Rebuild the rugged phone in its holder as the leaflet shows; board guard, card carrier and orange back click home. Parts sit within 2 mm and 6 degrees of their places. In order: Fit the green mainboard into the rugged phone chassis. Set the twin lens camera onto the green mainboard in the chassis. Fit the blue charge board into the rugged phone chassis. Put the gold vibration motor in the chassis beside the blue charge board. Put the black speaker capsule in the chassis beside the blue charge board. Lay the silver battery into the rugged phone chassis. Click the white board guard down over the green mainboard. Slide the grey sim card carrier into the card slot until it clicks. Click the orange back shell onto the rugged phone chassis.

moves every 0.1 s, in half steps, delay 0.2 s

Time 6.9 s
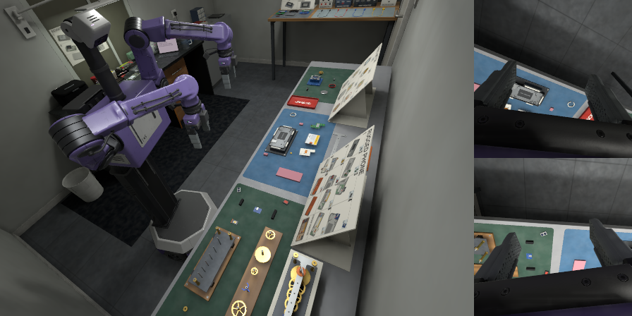C545 R445638418500600500523500597094e389574357 L473627505500600500523500597094e392556490

hold
B503500495
B511500483
B521499467
L506502494 B531499451
R506504492 B539498440
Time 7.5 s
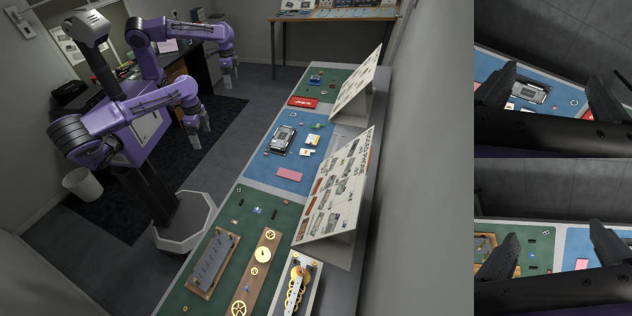C545 R446637416500600500526500597094e389574356 L476627501500600500526500597094e395556489

L506502492 B545497432
B546497428
B545497431
B541498437
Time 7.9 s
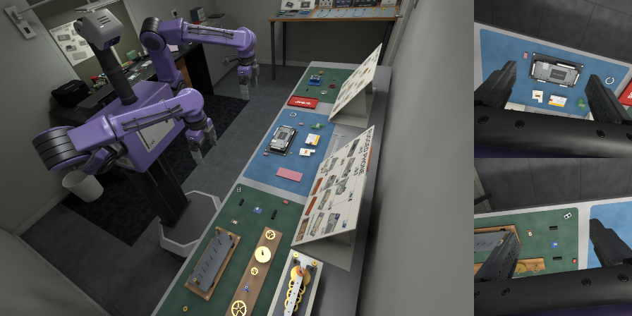C545 R454638389500600500545500589094e384574342 L502628466500600500545500589094e419556471

B535498446
B527499459
B517499475
L496498506
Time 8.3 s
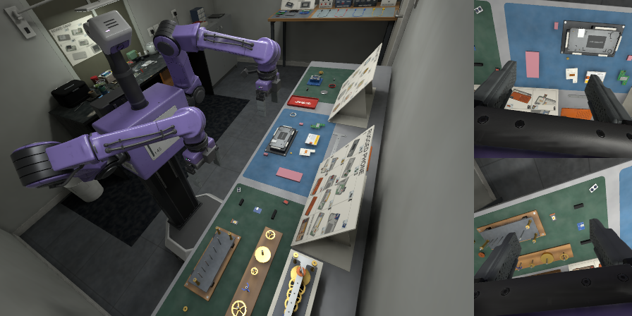C545 R456638369500600500558500581094e380574335 L515628438500600500558500581094e432556458

R498496508 L496498510
hold
hold
R502502496
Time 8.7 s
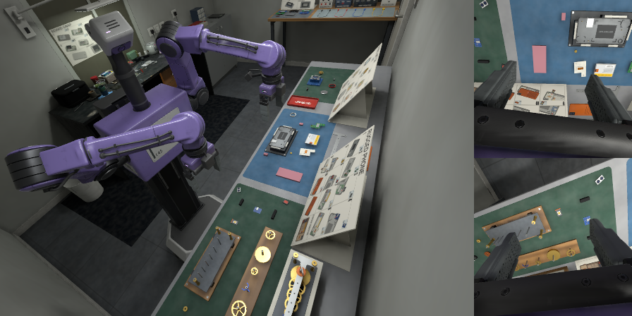C545 R455638366500600500560500580094e379574332 L516628434500600500560500580094e436556453

hold
hold
hold
L514512514500508500497e520494517
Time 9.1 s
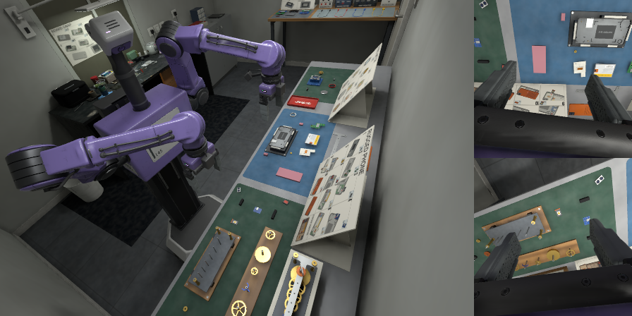C545 R456638366500600500560500580094e379574333 L516628434500600500560500580094e436556453

L531528527500520500492e541492531
L557548545500534500500e567492540
L576564564500546500493
L592578580500556500500
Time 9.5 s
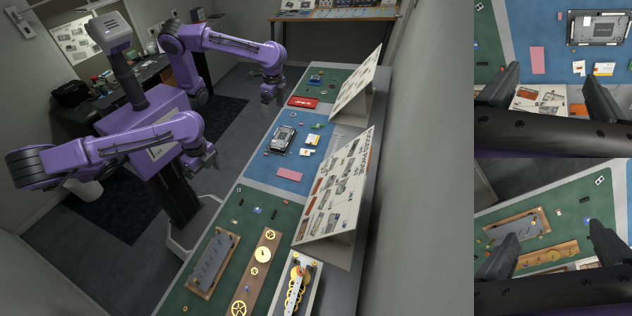C545 R455638366500600500560500580094e379574333 L519630436500600500565500576086e439555455

L602588591500564500494
L608596597500568498500
L612598599500570498493
L613598599500570498500
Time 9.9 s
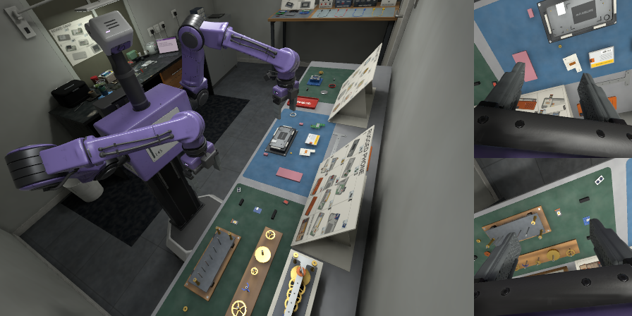C545 R455638366500600500560500580094e379574333 L533642448499600500584501554073e454556462

L613598599500570498494e618566561
L611598601500570498500
L611598601500570498494
L612598599500568498500
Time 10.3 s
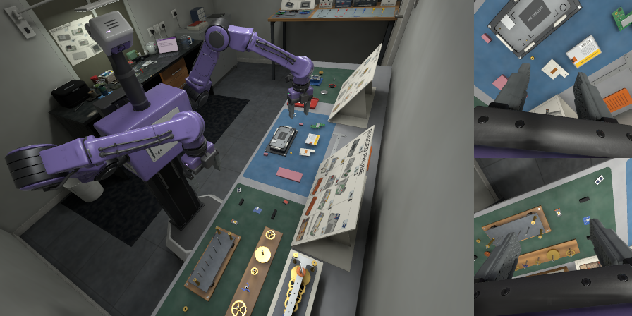C545 R456638366500600500560500580094e379574333 L550657463499600500598501518060e474563472

L610596597500568496495
L602588591500562496500
L592580584500556496497
L576570570500546498500
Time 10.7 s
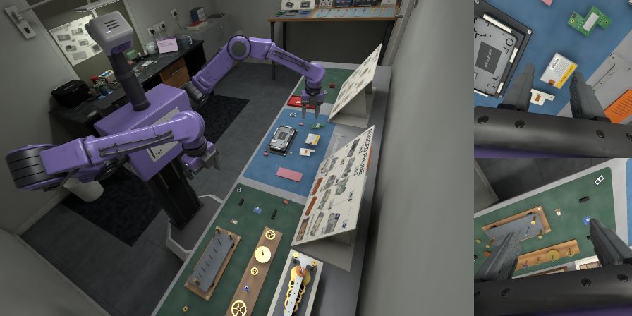C545 R456638366500600500560500580094e379574333 L567672478499600499598501481049e491579483

L561564556502538498500
L541554537502526498500
L523546521
L510530508500506498500
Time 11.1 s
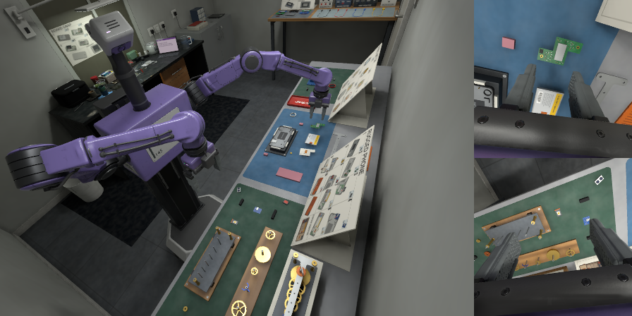C545 R456638366500600500560500580094e379574333 L579684489499600500590501457046e501597489

hold
hold
hold
hold
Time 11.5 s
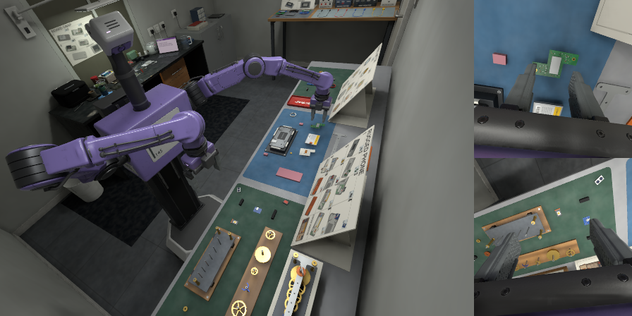C545 R456638366500600500560500580094e379574333 L581688491500600500588500453046e503603490

L500502500500500500486
L500506500
L500512500
L502514500
L502516500
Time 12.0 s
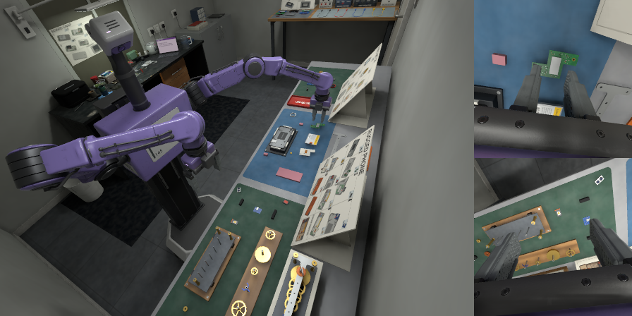C545 R456638366500600500560500580094e379574333 L581689491500600500588500453032e503604490

L502516500
L502516500500500500492
L502514500
L502514500
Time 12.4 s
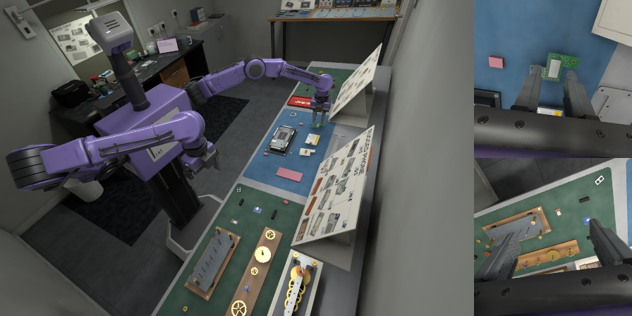C545 R456638366500600500560500580094e379574333 L581691491500600500588500453032e503605489

L500516500
L500516500
L500514500
L500514500
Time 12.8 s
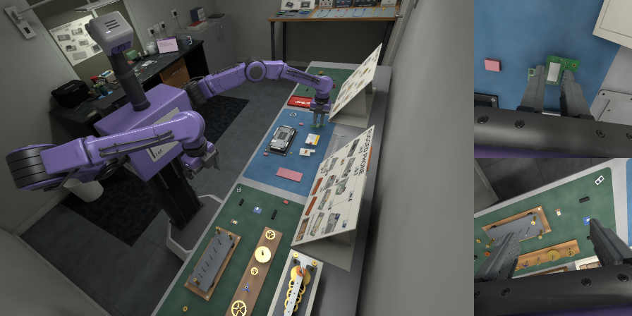C545 R456638366500600500560500580094e379574333 L582694491500600500588500453024e504607489

L500516500
L500516500
L502514500
L500514500
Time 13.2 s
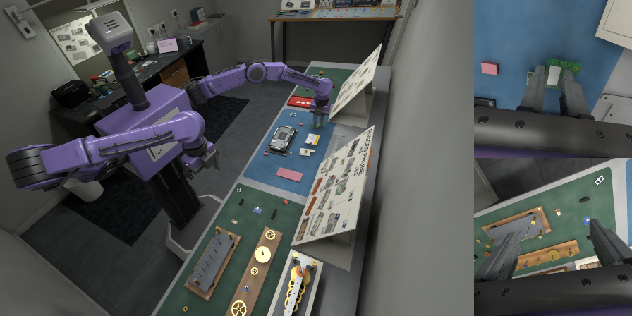C545 R456638366500600500560500580094e379574333 L582696491500600500588501453024e504609489

L500514500
L500500500
hold
hold
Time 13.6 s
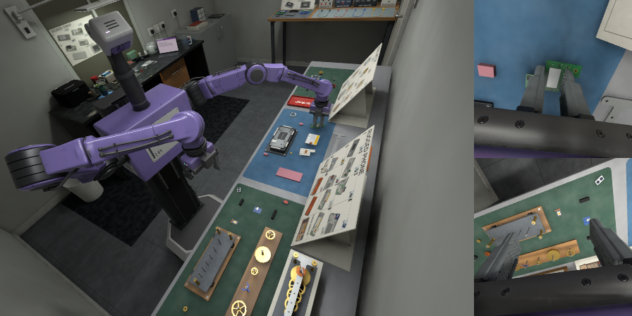C545 R455638366500600500560500580094e379574333 L582698491500600500588500453024e505610489

hold
hold
hold
hold
hold
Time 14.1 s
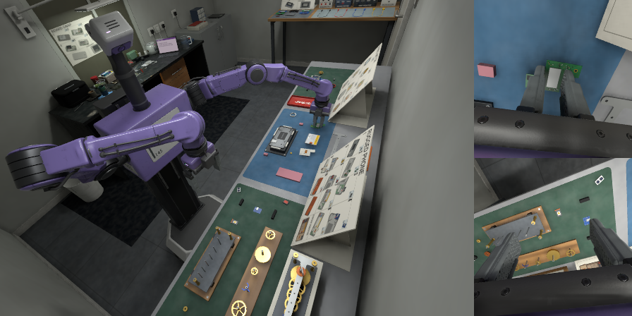C545 R455638366500600500560500580094e379574333 L582697491500600500588500453024e504610489

L498500500500502500486
hold
hold
hold
L500492500
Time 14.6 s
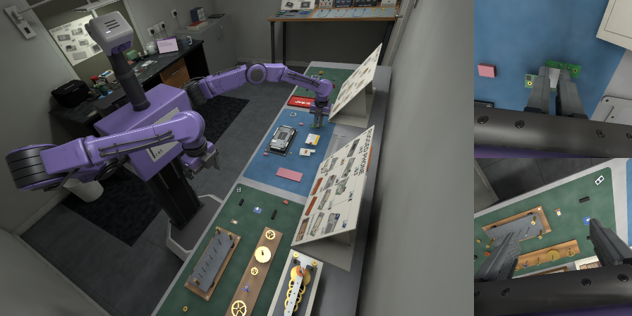C545 R456638366500600500560500580094e379574333 L582697491500600500588500452014e504610489

L500472500
L490448494
L467426479
L433424462
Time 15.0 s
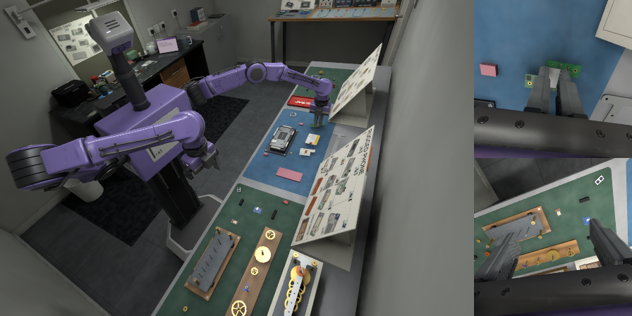C545 R456638366500600500560500580094e379574333 L582696491500600500588500452014e504609489

L395444441
L366468429500498500500
L348488420
L342496418
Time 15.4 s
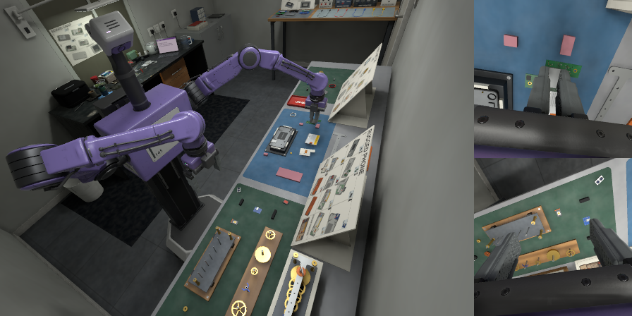C545 R456638366500600500560500580094e379574333 L572685485501600500588500452014e499593490

L340498416e427408458
L346500418e429422452
L358500424e433436452
L374504433
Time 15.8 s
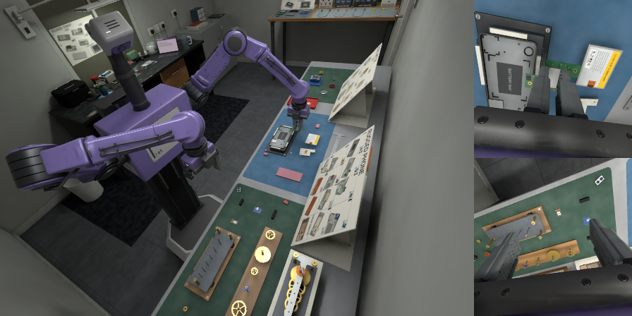C545 R456638366500600500560500580094e379574333 L548684471501600500588499453014e488575485

L393508443
L417518456
L447528473
L472530485
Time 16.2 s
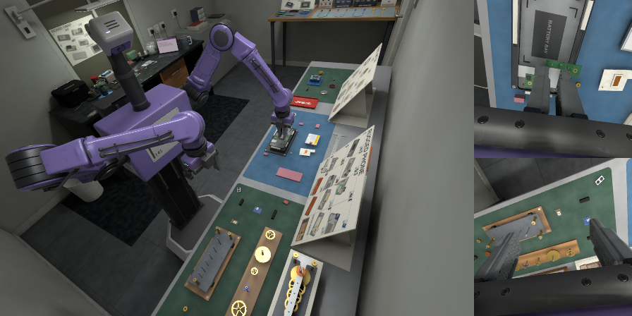C545 R455638366500600500560500580094e379574333 L529685461501600500588499453014e478566478

L488524494
hold
hold
hold
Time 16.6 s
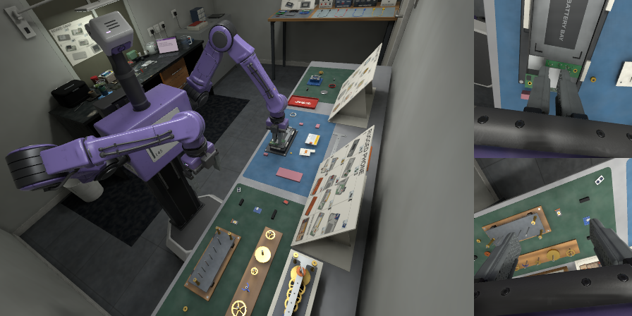C545 R456638366500600500560500580094e379574333 L524689458500600500588500453014e477566475

hold
hold
L502500500
L506504500
L508506500
